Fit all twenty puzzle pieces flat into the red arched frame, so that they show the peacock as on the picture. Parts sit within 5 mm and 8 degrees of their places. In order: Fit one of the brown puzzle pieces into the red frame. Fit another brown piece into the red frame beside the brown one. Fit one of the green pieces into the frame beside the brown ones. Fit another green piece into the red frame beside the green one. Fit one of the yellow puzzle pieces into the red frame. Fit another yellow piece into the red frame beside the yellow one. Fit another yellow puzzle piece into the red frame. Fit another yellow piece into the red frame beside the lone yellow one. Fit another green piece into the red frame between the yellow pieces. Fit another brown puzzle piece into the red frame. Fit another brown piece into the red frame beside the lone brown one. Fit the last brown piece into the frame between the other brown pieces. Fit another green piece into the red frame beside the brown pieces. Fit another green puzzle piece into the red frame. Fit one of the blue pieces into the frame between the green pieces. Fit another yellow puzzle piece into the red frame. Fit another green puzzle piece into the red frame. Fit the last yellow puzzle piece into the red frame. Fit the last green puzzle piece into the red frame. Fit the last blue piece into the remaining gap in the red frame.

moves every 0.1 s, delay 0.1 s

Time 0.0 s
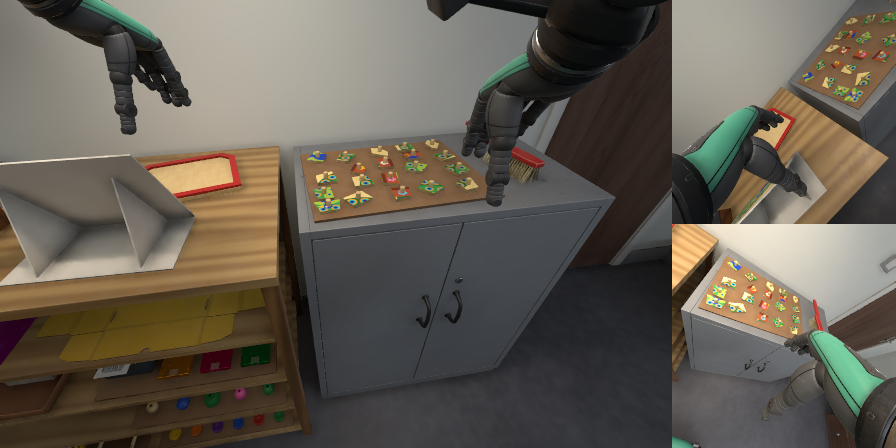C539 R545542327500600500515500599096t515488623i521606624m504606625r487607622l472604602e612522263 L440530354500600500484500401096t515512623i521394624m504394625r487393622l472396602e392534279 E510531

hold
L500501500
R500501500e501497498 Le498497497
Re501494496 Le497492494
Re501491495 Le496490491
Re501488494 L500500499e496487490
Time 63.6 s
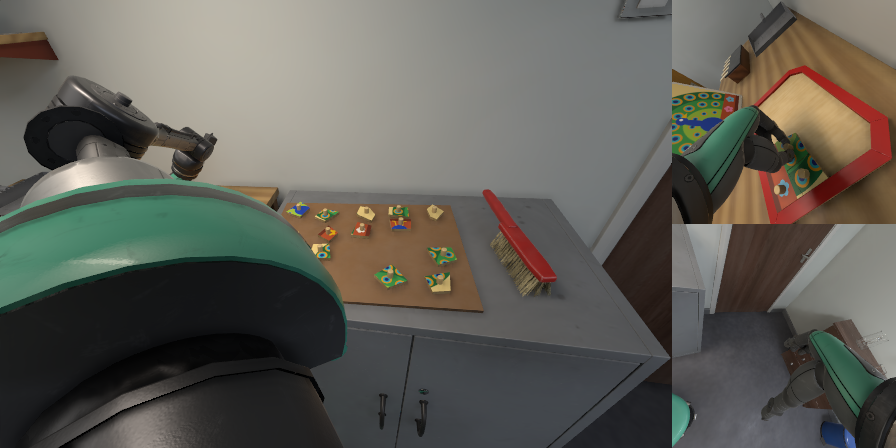C537 R602538200499600500586501552096t515488623i521606624m504606625r487607622l472604602e567533116 L392606413498600500600502490000t515464625i516442626m506456566r490458559l478459553e431524333 E560535

hold
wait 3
L500501499
hold
hold
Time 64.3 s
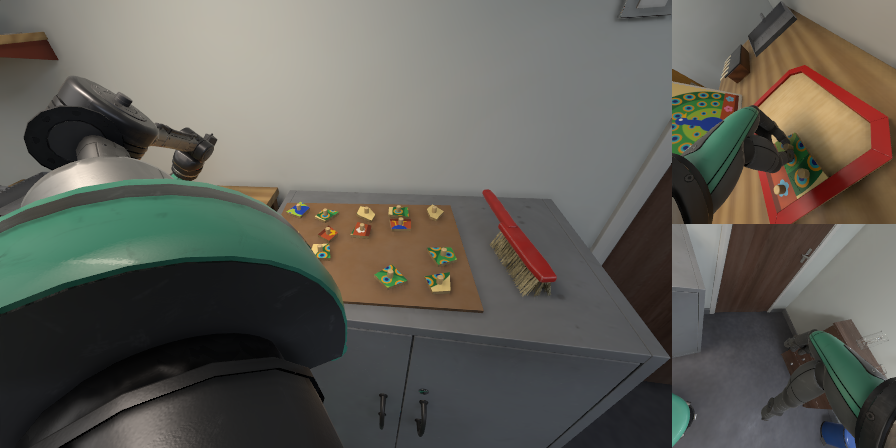C537 R602538200499600500586501552096t515488623i521606624m504606625r487607622l472604602e566533116 L392606413498600500600502490000t515464625i516442626m506456566r490458559l478459553e431524333 E560535

hold
Lt500496499i501504499
Lt500499500i500500501
L500500500t500501500i500499500
Lt500502500i499498500
Lt500502500i500499499
Lt500503500i499496499
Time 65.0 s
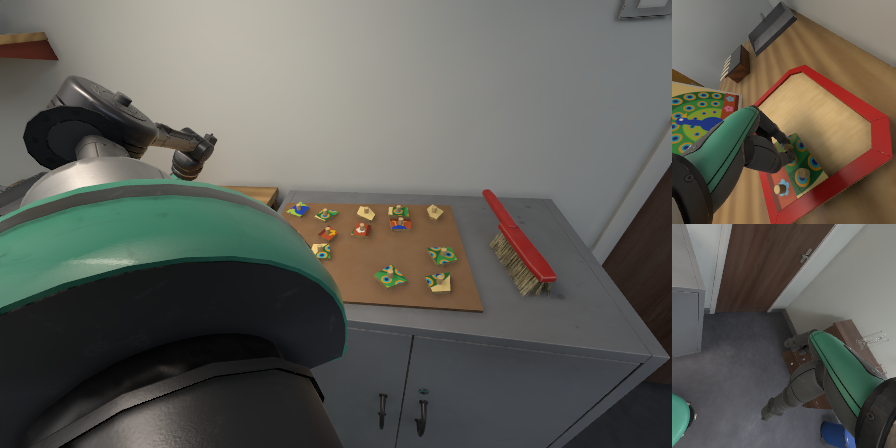C537 R602538200499600500586501552096t515488623i521606624m504606625r487607622l472604602e566533116 L392606413498600500600502490003t515466625i516442627m506456566r490458559l478459553e431524332 E560535

Lt500508500i499488498m500500503r500500502l500500502
Lt500511499i499483497m500500502r500501505l501502503
Lt500506499i500490497m500500502l501502503
Lt500504500i500499500m500500502r500502503l501501503
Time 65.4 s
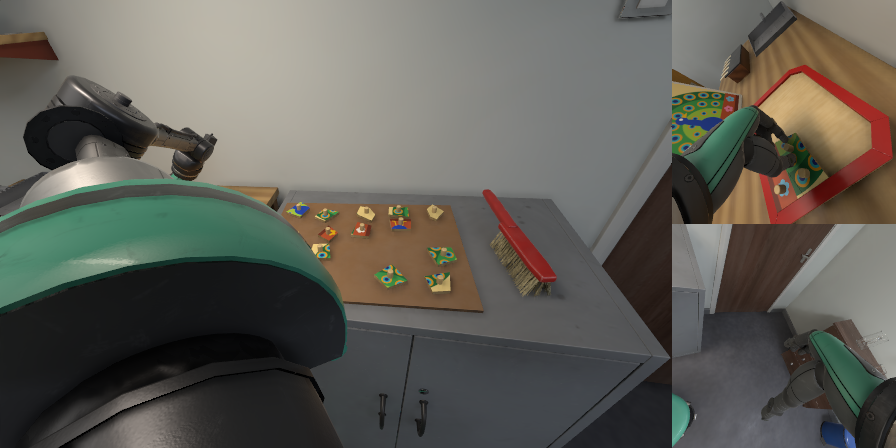C537 R602538200499600500586501552096t515488623i521606624m504606625r487607622l472604602e566533116 L392606413498600500600502490017t515474624i515429625m506456568r490459562l479461556e431524333 E560535

Lt500499500i500504501m500500506r500500502
Li500504501r500500502l500500502
L500498500m500500502
L500494500m500500501l500500501
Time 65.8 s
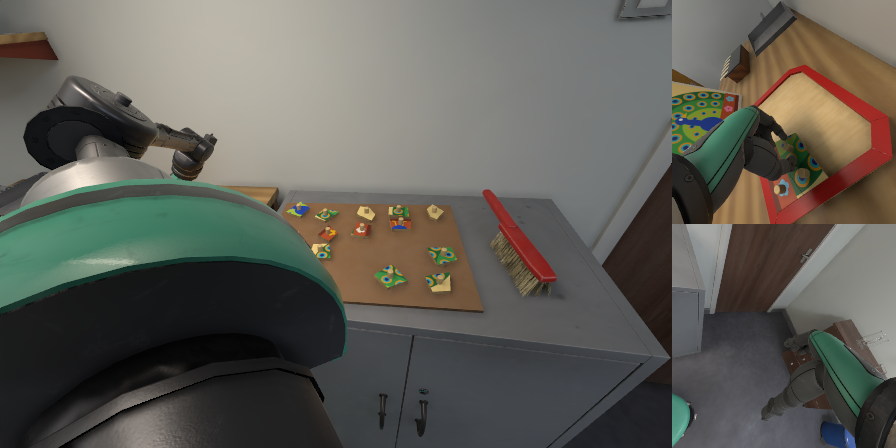C537 R602538200499600500586501552096t515488623i521606624m504606625r487607622l472604602e566533116 L392606413498600500600502490016t515475624i515431625m506456573r490459565l479461558e431524332 E560535

L501483500
L503469501
L513465504500501499500l500500501
L530475510500503499500
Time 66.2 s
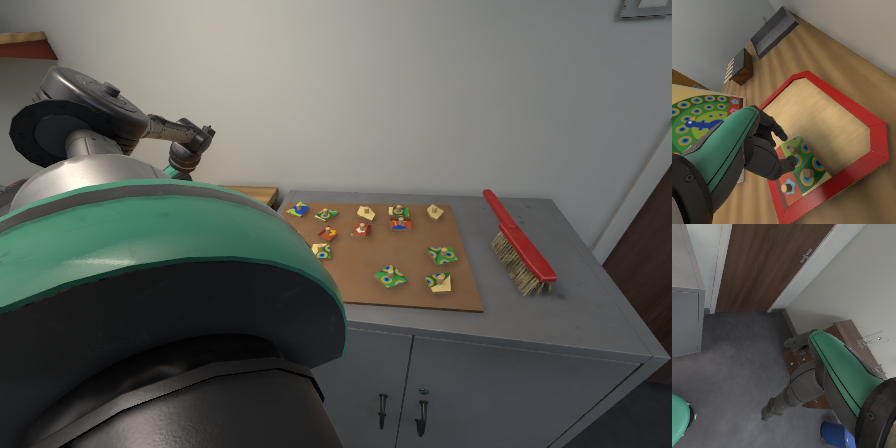C537 R602538200499600500586501552096t515488623i521606624m504606625r487607622l472604602e567533116 L393596414498600500600502490016t515474624i515432625m506457574r490459566l479461559e430519330 E560535

L543487514500505499500
L549496516500505499500
L552500516500505499500
L553501515500506499500
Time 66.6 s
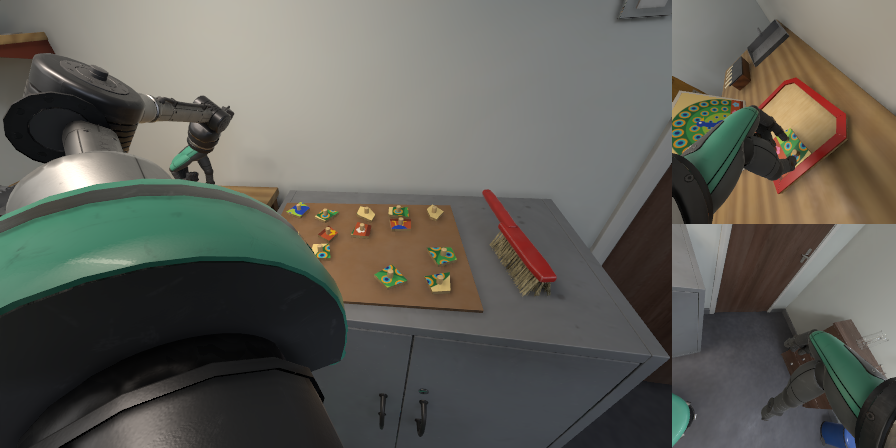C537 R602538200499600500586501552096t515488623i521606624m504606625r487607622l472604602e566533116 L412591420500600500599500484015t515474624i515432625m506457574r490459566l479461560e433520333 E560535

L553501512500506500500
L553501510500506500500
L553500509500506499500
L553500508500506499500
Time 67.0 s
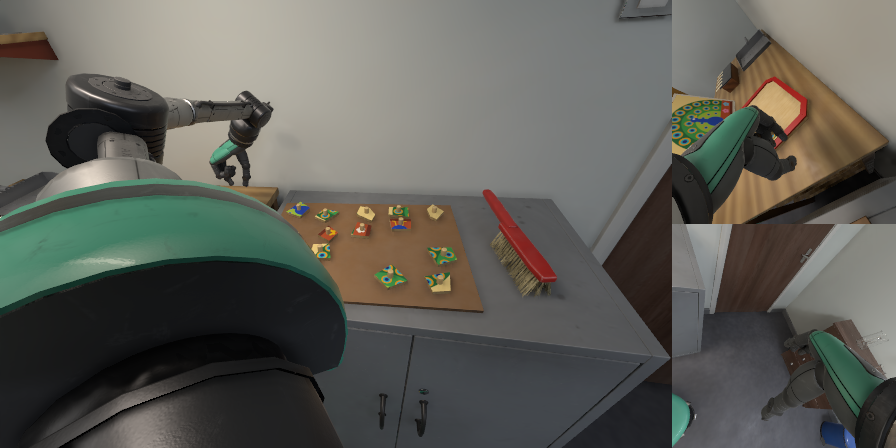C537 R602538200499600500586501552096t515488623i521606624m504606625r487607622l472604602e567533116 L435591425500600500597500475015t515474624i515432625m506457574r490459566l479461560e438526338 E560535

L553501506500506500500
L554502505501506500500
L554501503501506500500
L554501501500505500500
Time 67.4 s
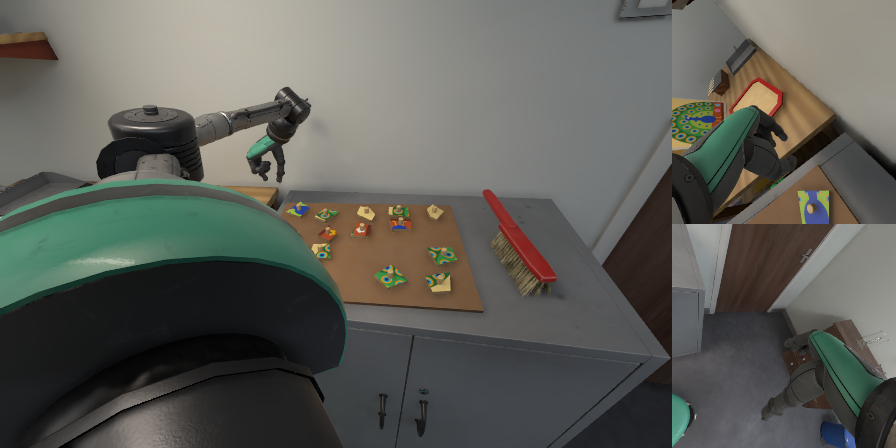C537 R602538200499600500586501552096t515488623i521606624m504606625r487607622l472604602e567533116 L458591427500600500594500467015t515474624i515432625m506457574r490459566l479461560e445538342 E560535

L554501499500505500500
L554501497500506500500
L554501495500507499500e529515507
L554501494500506499500e530511505
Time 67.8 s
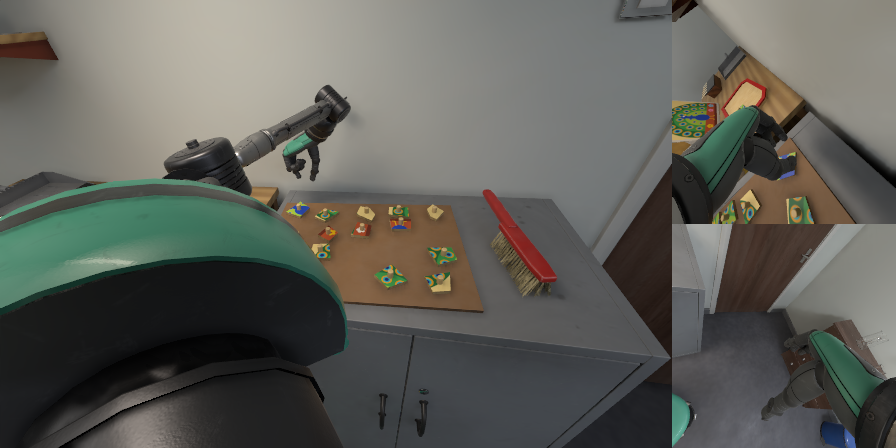C537 R602538200499600500586501552096t515488623i521606624m504606625r487607622l472604602e566533116 L481591427500600500591500459015t515474624i515432625m506457574r490459566l479461560e458548345 E560535

L553501492500506500500
L553501490500506500500
L552501488500506500500
L552500487500506500500
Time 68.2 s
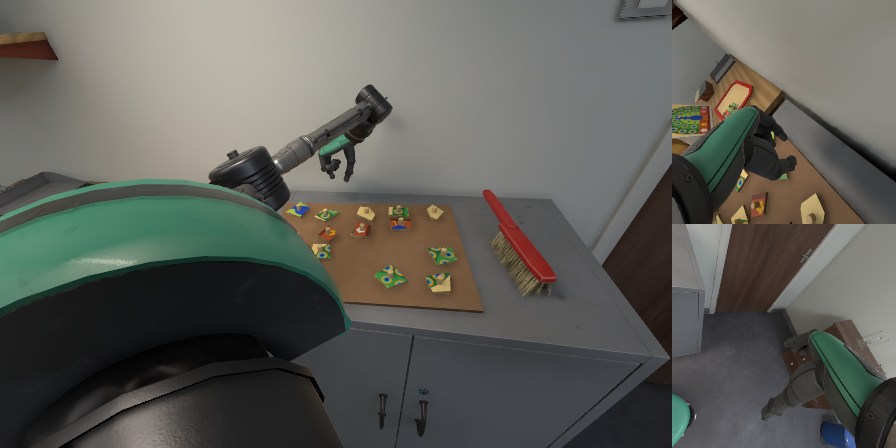C537 R602538200499600500586501552096t515488623i521606624m504606625r487607622l472604602e566533116 L505591423500600500587500451015t515474624i515432625m506457574r490459566l479461560e472553347 E560535

L551500485500506500500
L551500483500505500500
L550500482500505500500
L550501481500506500500
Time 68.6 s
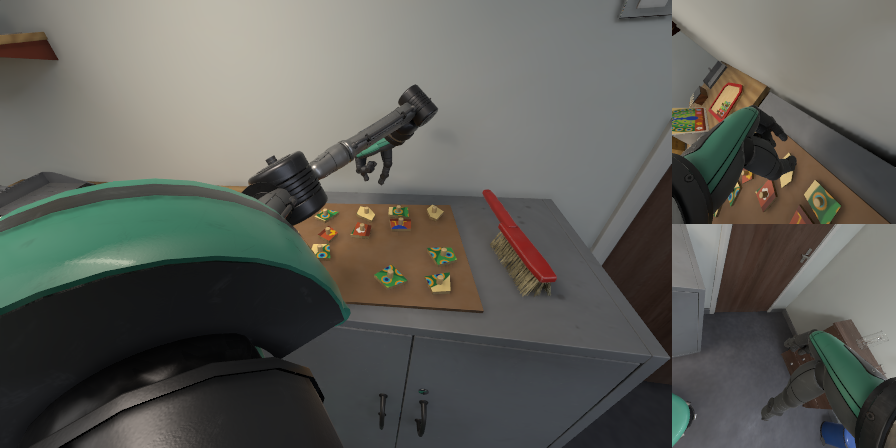C537 R602538200499600500586501552096t515488623i521606624m504606625r487607622l472604602e566533116 L528591416500600500583500444015t515474624i515432625m506457574r490459566l479461560e486555345 E560535

L549501480500506499500
L549500478500505499500
L546503477500505500500
L542508479500505500500e528499489
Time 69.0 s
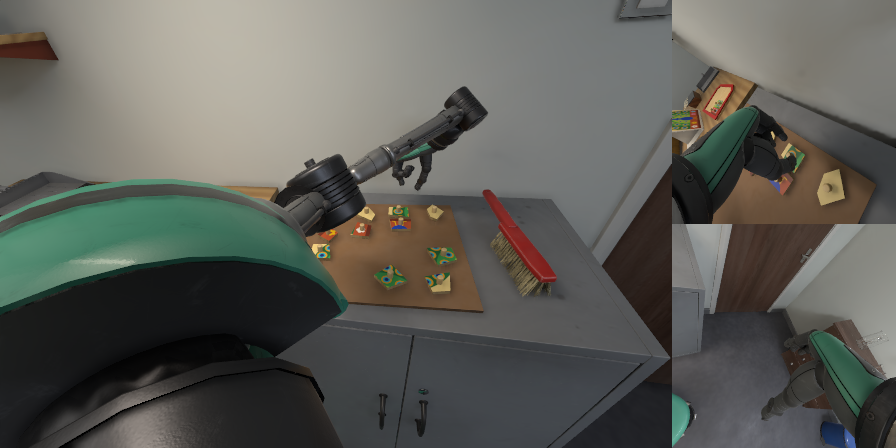C537 R602538200499600500586501552096t515488623i521606624m504606625r487607622l472604602e566533116 L549591407500600500578500437015t515474624i515432625m506457574r490459566l479461560e501555341 E560535

L530514485500504500500e519500492
L514516493
L502515498
L499511500
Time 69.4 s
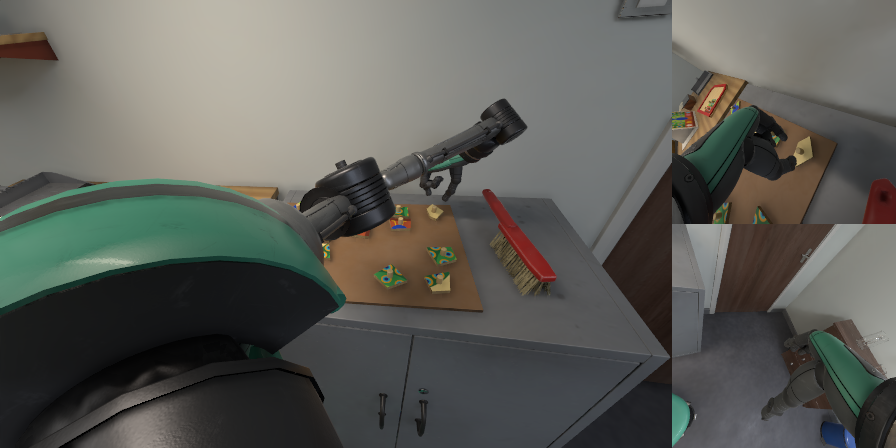C537 R602538200499600500586501552096t515488623i521606624m504606625r487607622l472604602e566533116 L559597402500600500575500433015t515474624i515432625m506457574r490459566l479461560e506556339 E560535

L499507501
L500503500
L500501500
L500501500
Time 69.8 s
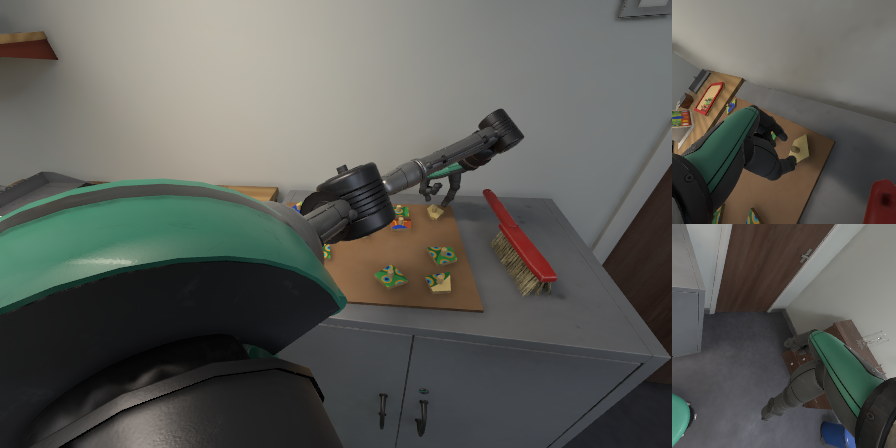C537 R602538200499600500586501552096t515488623i521606624m504606625r487607622l472604602e566533116 L559600402500600500575500434015t515474624i515432625m506457574r490459566l479461560e506557339 E560535

hold
hold
hold
L499506501t500496500i500504500
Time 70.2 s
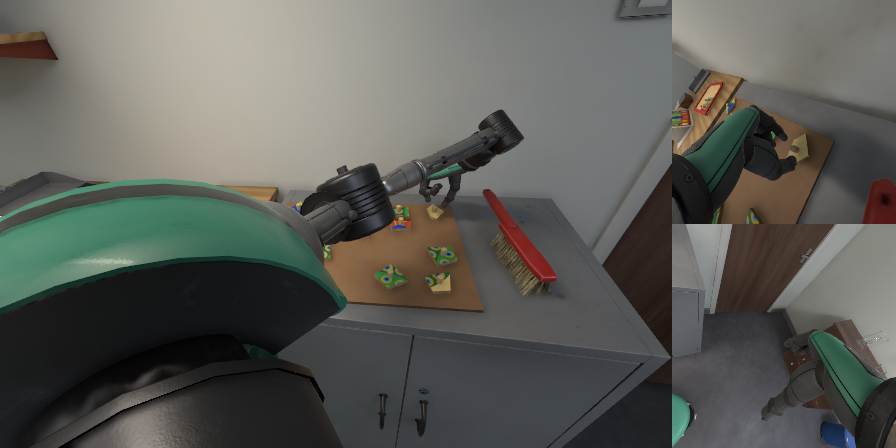C537 R602538200499600500586501552096t515488623i521606624m504606625r487607622l472604602e567533116 L559600402500600500575500434015t515474624i515432625m506457574r490459566l479461560e506557339 E560535

L499513501
L499514501t500496500i500505500
L500510501t500496500i500505500
L500505500i500505500
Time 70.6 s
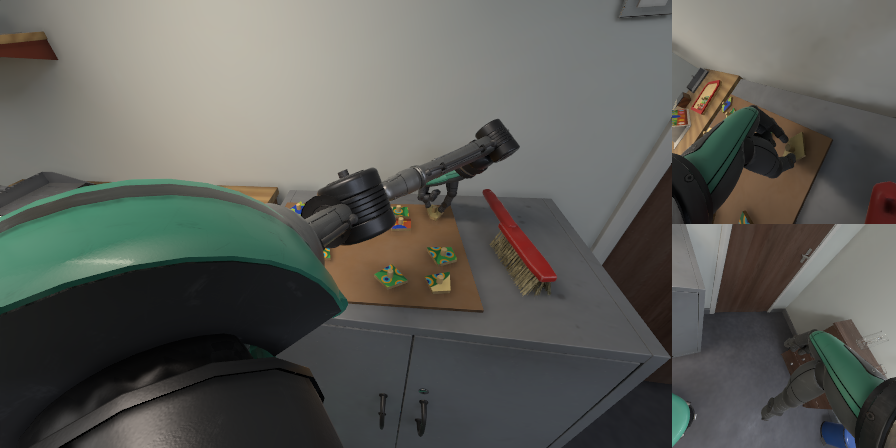C537 R602538200499600500586501552096t515488623i521606624m504606625r487607622l472604602e566533116 L559606402500600500575500434008t515470624i515437625m506457574r490459566l479461560e506559338 E560535

Lt500497500i501505500
Lt500496500i501505500
Lt500496500i501505500
Lt500496500i501506500
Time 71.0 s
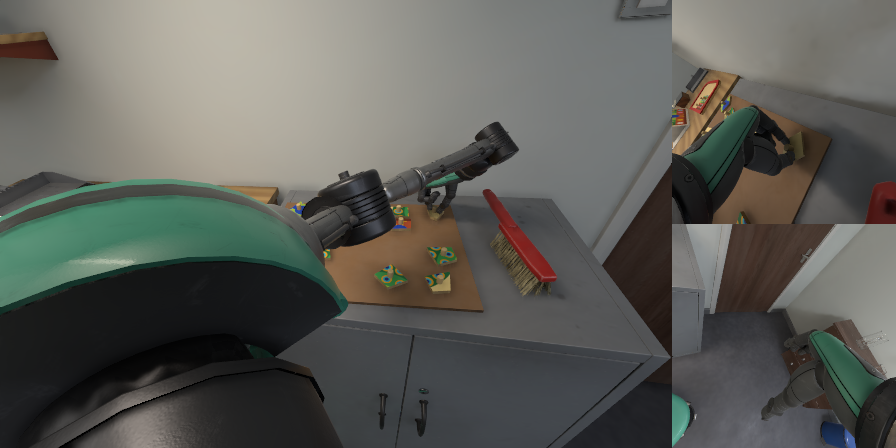C537 R602538200499600500586501552096t515488623i521606624m504606625r487607622l472604602e567533116 L559606402500600500575500434003t515466625i516442626m506457574r490459566l479461560e506559338 E560535

Lt500497499i500504498l500500499
Lt501495498i501506497m500500497r500500497l501499498
Ll501500497
Lt500494499i501506499r500500498l501500498
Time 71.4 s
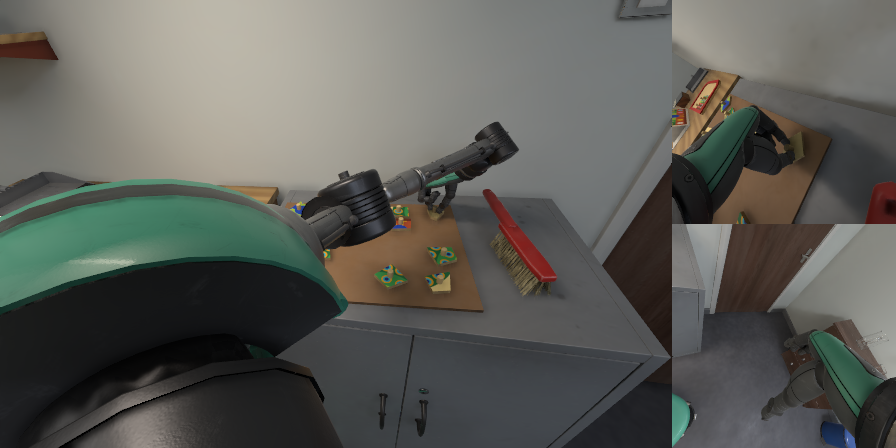C537 R602538200499600500586501552096t515488623i521606624m504606625r487607622l472604602e566533116 L559606402500600500575500434002t515466624i516443625m506456572r490459564l479461558e506559338 E560535

Lt500498500i500502500m500500501r500500501l500500501
L500499500t500501500i500499500m500500502r500500502
Lt500502500i500498500m500500502r500500502
Lt500502500i500498500
Lt500503500i499497500m500500501l500500501
Lt500506500i499493500
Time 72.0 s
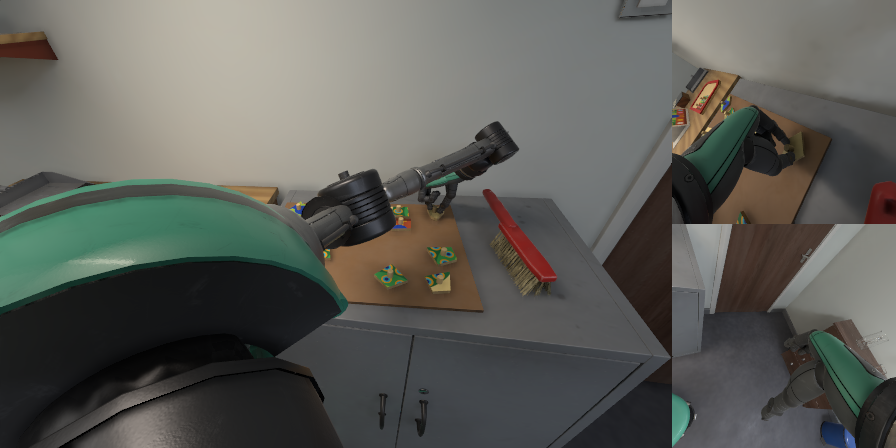C537 R602538200499600500586501552096t515488623i521606624m504606625r487607622l472604602e566533116 L559606402500600500575500434005t515469625i516441626m506456574r490459565l479461559e506559338 E560535

Lt500506500i499491500
hold
Li500497500r500500501
hold
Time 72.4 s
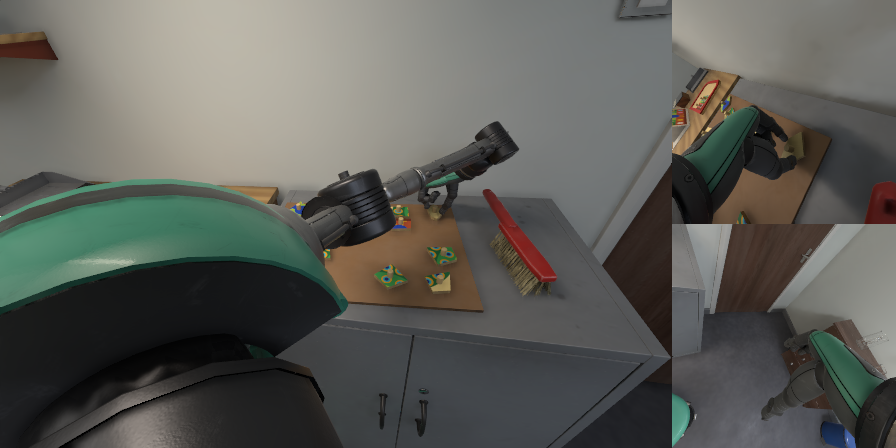C537 R602538200499600500586501552096t515488623i521606624m504606625r487607622l472604602e566533116 L559606402500600500575500434015t515474625i515432626m506456574r490459566l479461560e506559338 E560535

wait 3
L500499500
L500497500
L500495500
L500492500
L500490500
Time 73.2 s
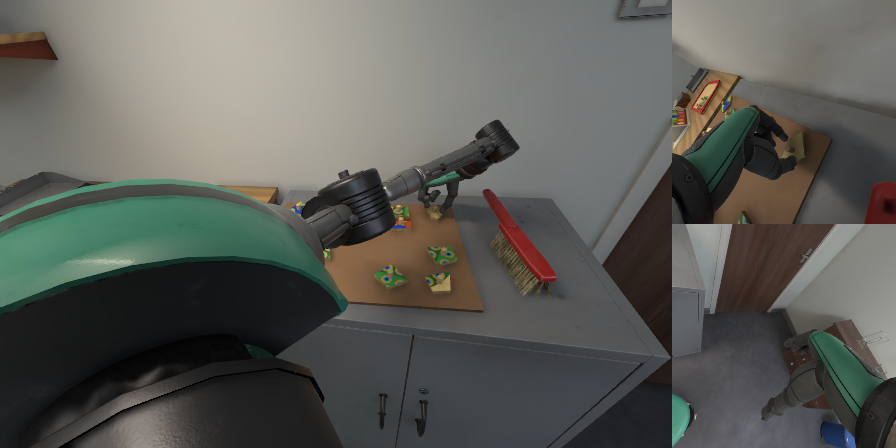C537 R602538200499600500586501552096t515488623i521606624m504606625r487607622l472604602e566533116 L559604402500600500575500434015t515474625i515432626m506456574r490459566l479461560e506558338 E560535

L500491500
L500493500
L500496500
L500498500
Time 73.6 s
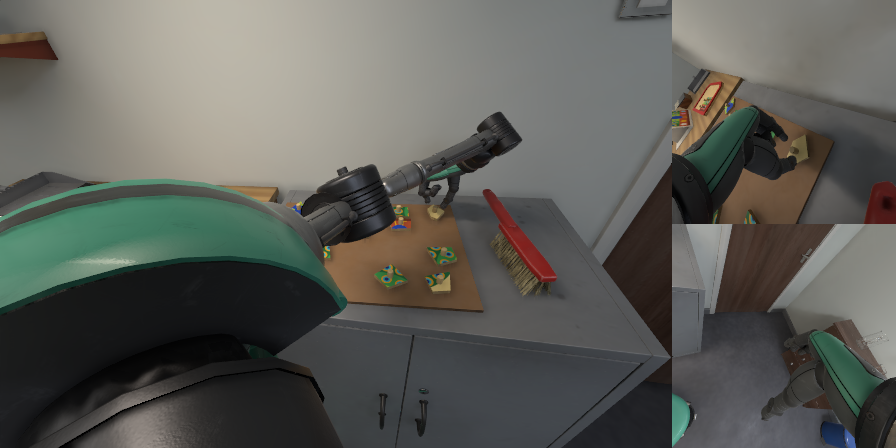C537 R602538200499600500586501552096t515488623i521606624m504606625r487607622l472604602e567533116 L559601402500600500575500433015t515474625i515432626m506456574r490459566l479461560e506557339 E560535

hold
hold
hold
L500505499t500494500i500506500
L501511499
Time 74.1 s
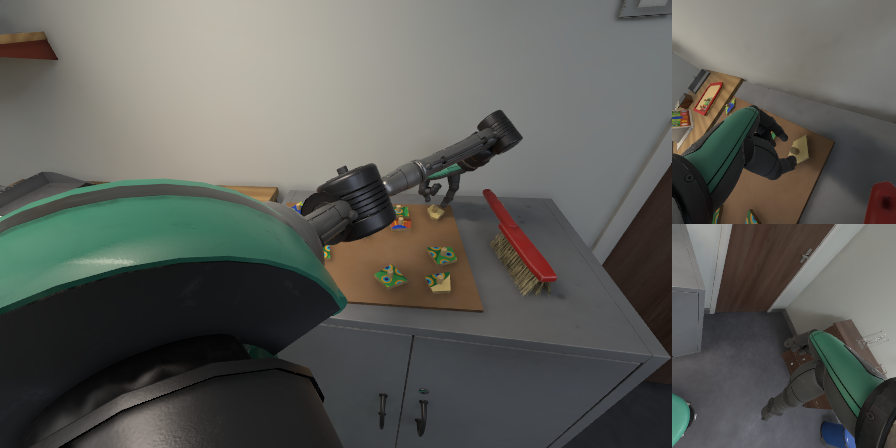C537 R602538200499600500586501552096t515488623i521606624m504606625r487607622l472604602e566533116 L559601402500600500575500434014t515473625i515434626m506456574r490459566l479461560e506557338 E560535

L501512499t500494500i500506500
L500510500t500495500i501506500
Lt500495500i501506500
L500501500t500495500i501506500
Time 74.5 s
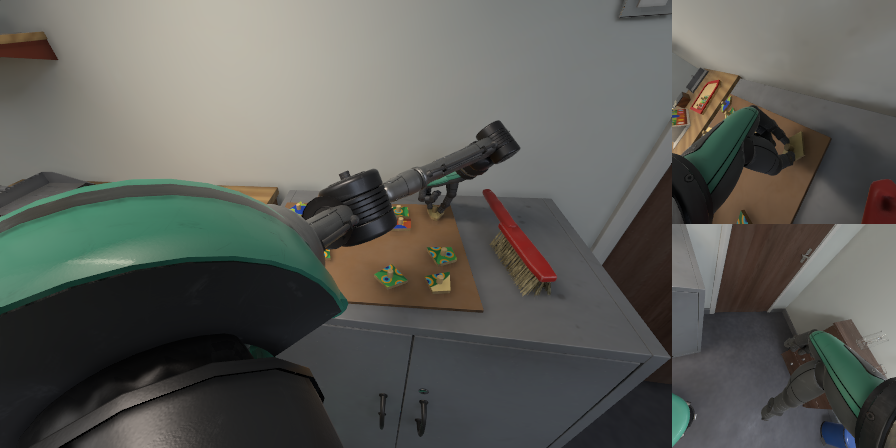C537 R602538200499600500586501552096t515488623i521606624m504606625r487607622l472604602e566533116 L559606402500600500575500434003t515466625i516441626m506456574r490459566l479461560e507559338 E560535

Lt500498499i500503499
Lt501495498i501507497m500500499r500500498l500500499
Lt501494498m500500497r500500497l500500497
Lt501492498i501507498
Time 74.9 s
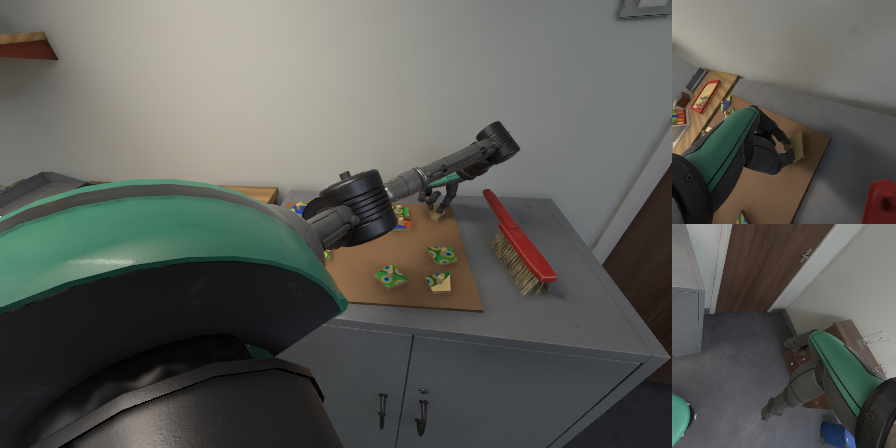C537 R602538200499600500586501552096t515488623i521606624m504606625r487607622l472604602e566533116 L559606402500600500575500434002t515466624i516443625m507456573r490459565l479461558e507559338 E560535

Lm500500497r500500497l501500497
Lm500500497r500500497
Lt500494498m500500497l501499498
Lm500500497r499499498l500499498
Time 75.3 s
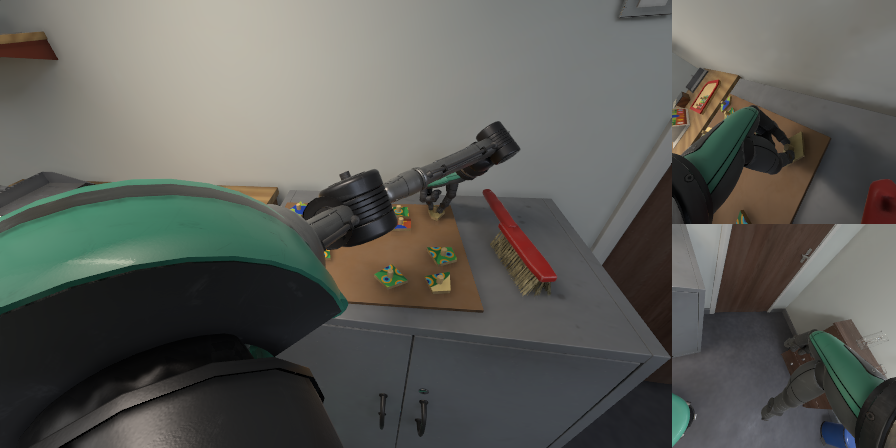C537 R602538200499600500586501552096t515488623i521606624m504606625r487607622l472604602e567533116 L559606402500600500575500434001t515465624i516443626m507456569r491460561l479461555e507559338 E560535

Lt500497499i500503499m500500499r500500499l500500499
Lt501500500i500499500m500500502r500500501l500501501
L499499500t500501500m500500502
Lt500501500i500498500
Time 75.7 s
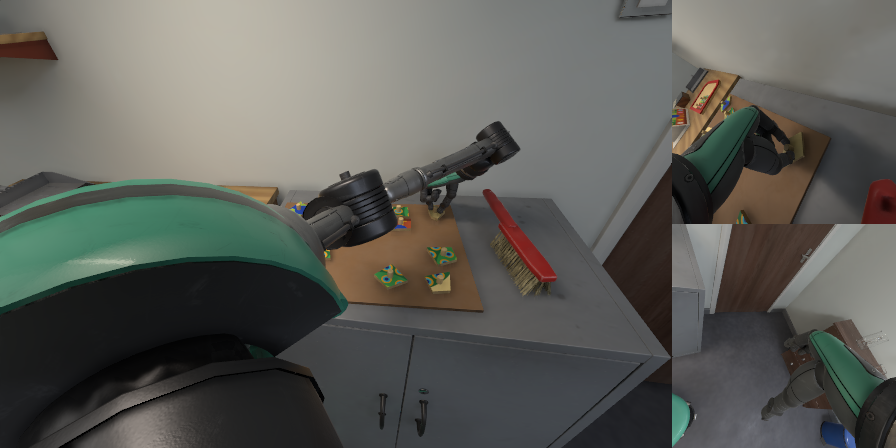C537 R602538200499600500586501552096t515488623i521606624m504606625r487607622l472604602e566533116 L559606402500600500575500434003t515467624i516441626m507456570r490459561l479461555e507559338 E560535

Lt500502500i500498500
Lt500503500i499497500
Lt500508500i499491500m500500502r500500502l500500502
Lt500506500
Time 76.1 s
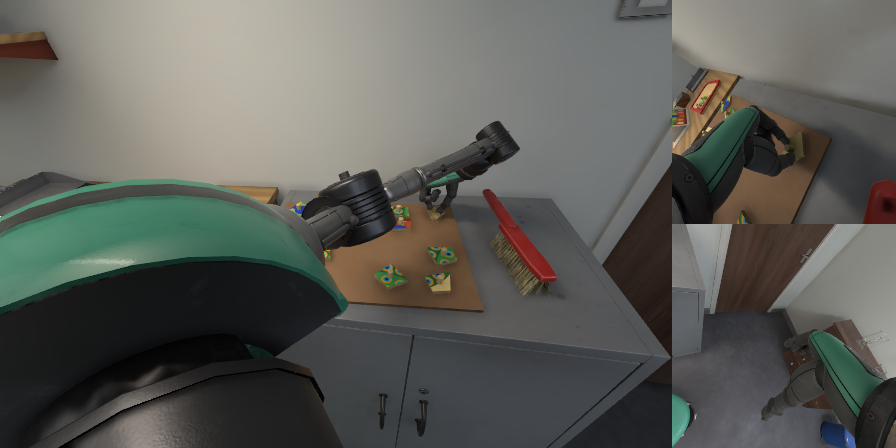C537 R602538200499600500586501552096t515488623i521606624m504606625r487607622l472604602e566533116 L559605402500600500575500434009t515470625i515438626m507456570r490459562l479461556e506559338 E560535

Lm500501503r500500502
Lm500500502r500500502l500500502
Lm500500502
Lr500500502
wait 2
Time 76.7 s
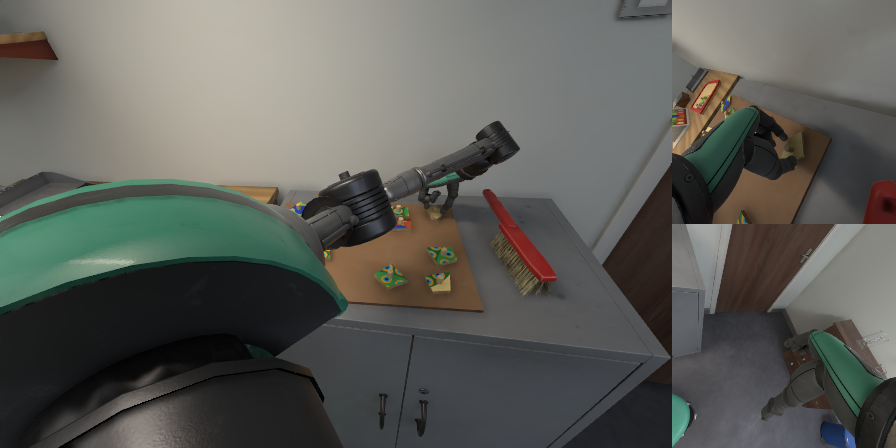C537 R602538200499600500586501552096t515488623i521606624m504606625r487607622l472604602e566533116 L559605402500600500575500434016t515474624i515432626m507456574r490460566l478461559e506559338 E560535

L500498500
L500496500
L500493500
L500490500
L500490500
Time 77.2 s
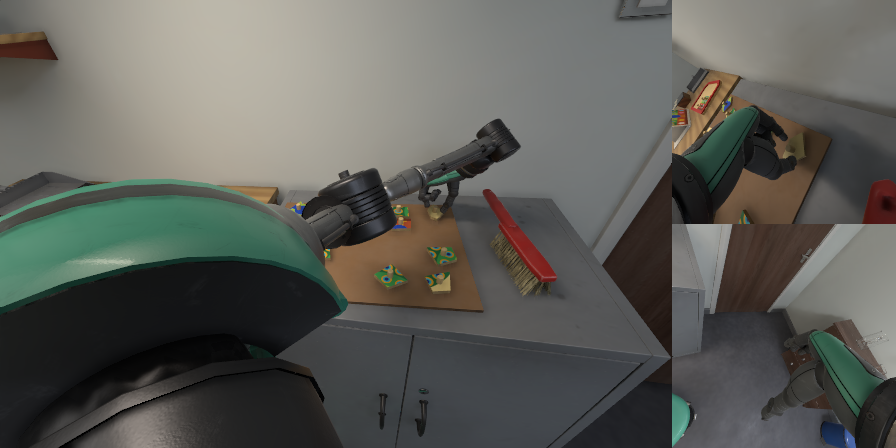C537 R602538200499600500586501552096t515488623i521606624m504606625r487607622l472604602e566533116 L559603402500600500575500434016t515474624i515431626m507456574r490460566l478461559e506558338 E560535

L500492500
L500495500
L500497500
hold
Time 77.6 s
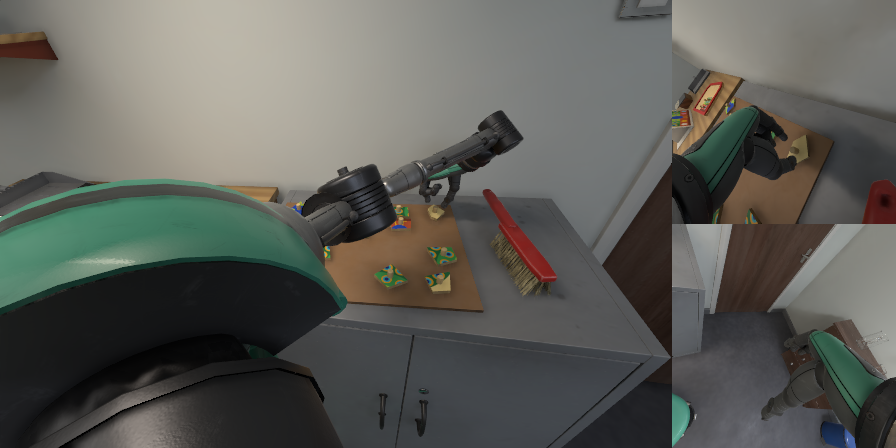C537 R602538200499600500586501552096t515488623i521606624m504606625r487607622l472604602e566533116 L559600402500600500575500434016t515474624i515431626m507456574r490460566l478461559e506557338 E560535

L500499500
hold
hold
L500506499t500497500i500505500
L501513499t500495500i500507500
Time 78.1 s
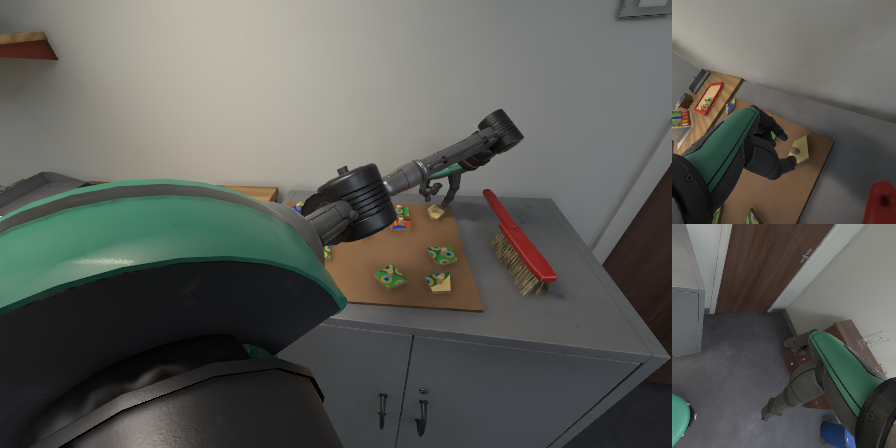C537 R602538200499600500586501552096t515488623i521606624m504606625r487607622l472604602e566533116 L559600402500600500575500434016t515474624i515432626m507456574r490460566l478461559e506557338 E560535

L500514499t500495500i500507500
L500510500t500495500i501508500
Lt500496500i501507500
L500501500t500496500i501508500
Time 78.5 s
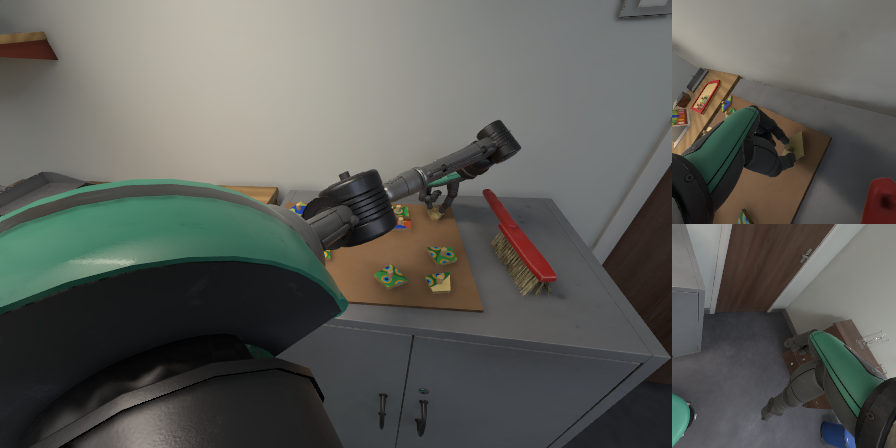C537 R602538200499600500586501552096t515488623i521606624m504606625r487607622l472604602e566533116 L560606402500600500575500434005t515468625i516441626m507456574r490460566l478461559e507559337 E560535

Lt500495500i501508499
Lt500496499i501506498
Lt500494498i501508497m500500497r500500497l501499498
Li501506497
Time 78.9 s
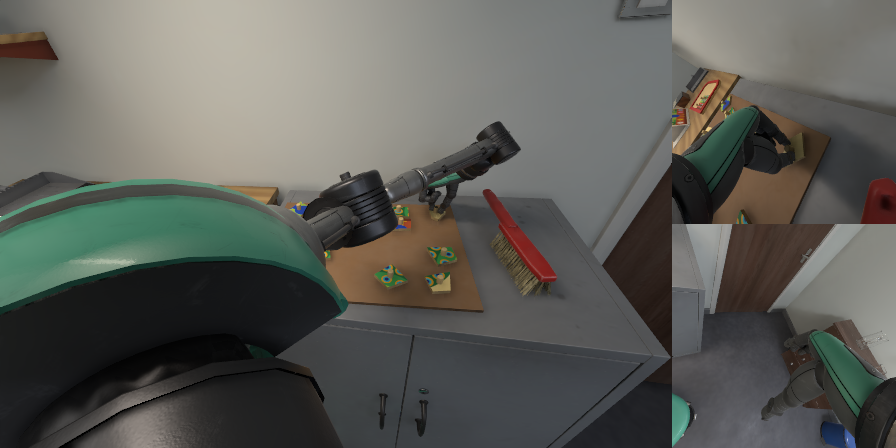C537 R602538200499600500586501552096t515488623i521606624m504606625r487607622l472604602e567533116 L560606402500600500575500434002t515468625i516445626m507456574r490460566l478461559e507559338 E560535

Li501504498m500500497l501500497
Lt501492498i501503498m500500497r499500497l500500498
L499499500
L499492500i500503498m500500497r500500497l500499498
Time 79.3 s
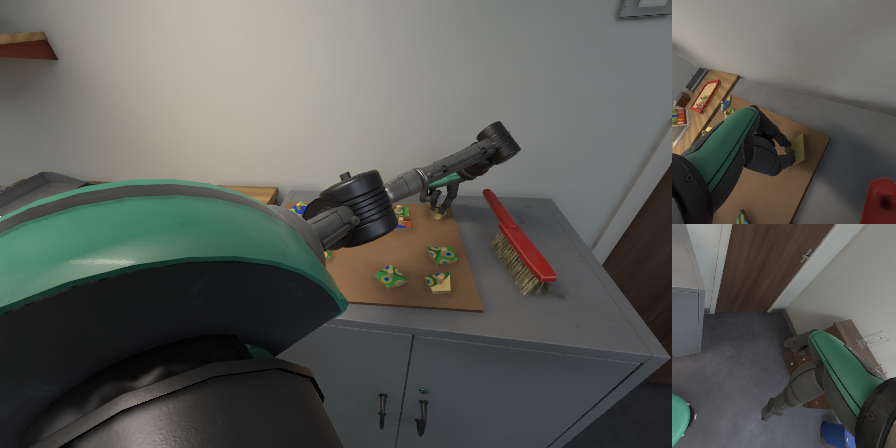C537 R602538200499600500586501552096t515488623i521606624m504606625r487607622l472604602e567533116 L560606402500600500575500434003t515469625i517447626m507456569r490460562l479460556e507559338 E560535

L498483501
L491475506500501500500
L481473513500503500500m500500499r500499499l500500499
L468482521500505500500e468494514
